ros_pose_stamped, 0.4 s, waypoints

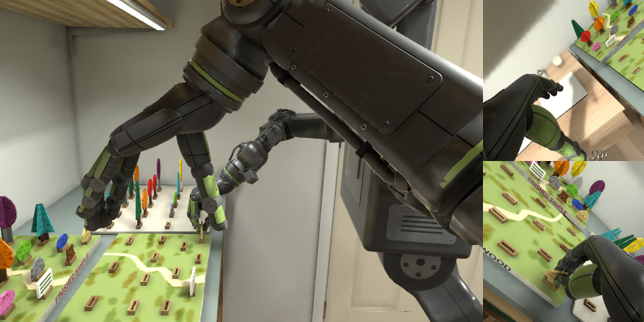R 435 -133 902, 13 3 -99, 95 29 13, 0, tips 16 41 124, 23 54 125, 6 52 125, -10 43 56, -22 42 51. L 358 360 1141, 0 0 -100, -100 0 0, 96, tips 15 12 123, 21 -106 124, 4 -106 125, -13 -107 122, -28 -104 102. Base. Camera 239 682 1282, 12 -96 -24, -99 -13 2
right_pose: {position: {x: 0.4353, y: -0.1326, z: 0.9020}, orientation: {x: 0.593, y: 0.802, z: 0.050, w: 0.043}}
right_gripper: {position: 0.0000}
right_thumb: {thumb_x: 0.0156, thumb_y: 0.0407, thumb_z: 0.1237}
right_index: {index_x: 0.0228, index_y: 0.0540, index_z: 0.1253}
right_middle: {middle_x: 0.0058, middle_y: 0.0519, middle_z: 0.1254}
right_ring: {ring_x: -0.0099, ring_y: 0.0430, ring_z: 0.0557}
right_little: {little_x: -0.0218, little_y: 0.0415, little_z: 0.0513}
left_pose: {position: {x: 0.3585, y: 0.3604, z: 1.1406}, orientation: {x: 0.707, y: -0.707, z: -0.001, w: 0.001}}
left_gripper: {position: 0.0960}
left_thumb: {thumb_x: 0.0150, thumb_y: 0.0120, thumb_z: 0.1231}
left_index: {index_x: 0.0211, index_y: -0.1056, index_z: 0.1242}
left_middle: {middle_x: 0.0040, middle_y: -0.1062, middle_z: 0.1253}
left_ring: {ring_x: -0.0126, ring_y: -0.1069, ring_z: 0.1215}
left_little: {little_x: -0.0282, little_y: -0.1044, little_z: 0.1022}
base: {forward: 0.0000, left: 0.0000, turn_left: 0.000}

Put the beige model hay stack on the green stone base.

right_pose: {position: {x: 0.4333, y: -0.1329, z: 0.8860}, orientation: {x: 0.593, y: 0.802, z: 0.051, w: 0.043}}
right_thumb: {thumb_x: 0.0197, thumb_y: 0.0787, thumb_z: 0.1007}
right_index: {index_x: 0.0185, index_y: 0.0345, index_z: 0.1153}
right_middle: {middle_x: 0.0039, middle_y: 0.0315, middle_z: 0.1123}
right_ring: {ring_x: -0.0102, ring_y: 0.0425, ring_z: 0.0560}
right_little: {little_x: -0.0209, little_y: 0.0402, little_z: 0.0526}
left_pose: {position: {x: 0.3584, y: 0.3597, z: 1.1408}, orientation: {x: 0.707, y: -0.707, z: -0.001, w: 0.000}}
